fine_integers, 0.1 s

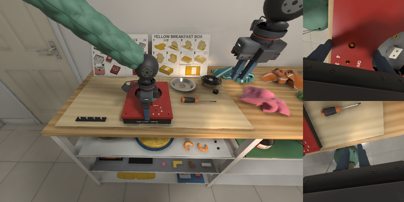R 528 -303 264, 14 0 -99, 0 -100 0, 21. L 545 24 78, 0 0 -100, 100 0 0, 100. Base. Camera 145 -2 476, 75 1 -66, 2 -100 0
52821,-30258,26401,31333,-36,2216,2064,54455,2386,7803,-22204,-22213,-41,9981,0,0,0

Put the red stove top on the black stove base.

52812,-30250,26410,31326,-36,2217,2064,54446,2394,7280,-22259,-22275,-133,8979,-3,1,1
